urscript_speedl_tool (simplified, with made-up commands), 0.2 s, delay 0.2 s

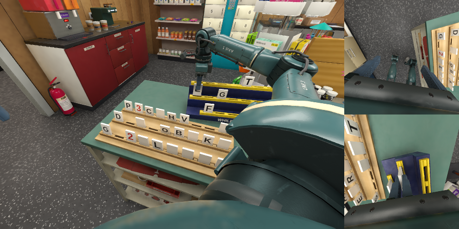R 125 327 574, 0 100 0, 17 0 99, 6. L -363 165 149, 0 100 0, 73 0 68, 110. Base. Head -43 41. Camera 472, 0 66 75, 100 0 0

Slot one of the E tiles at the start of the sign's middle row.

right: speedl(in_tool([-0.002, 0.000, 0.041, 0.00, 0.00, 0.00]), a=5)
right: rq_move(255)
left: speedl(in_tool([0.000, 0.000, 0.000, 0.00, 0.00, 0.00]), a=5)
left: rq_move(0)
set_base([0.000, 0.000, 0.00])
set_head([0.00, 0.00])
